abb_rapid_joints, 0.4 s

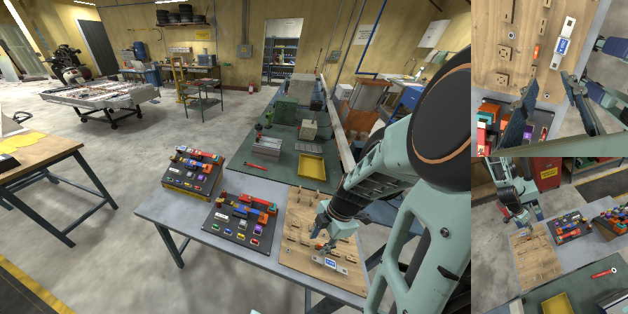R joints -27 14 -31 133 13 36 45, 365 -7 111, 0 1 -100, -86 -51 0, 46. Torso joints 399. Base. Camera 1 167 691, 75 30 -59, 37 -93 0
MoveAbsJ [-27.3,13.7,-31.3,133.2,13.1,35.8,45.5], vmax, fine, tool0;
g_MoveTo 46.2;
Set_torso [399.0];
Set_base [0.0,0.0,0.0];

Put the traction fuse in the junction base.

MoveAbsJ [-21.3,20.4,-36.6,135.5,24.7,30.1,54.4], vmax, fine, tool0;
Set_base [0.0,0.1,0.0];
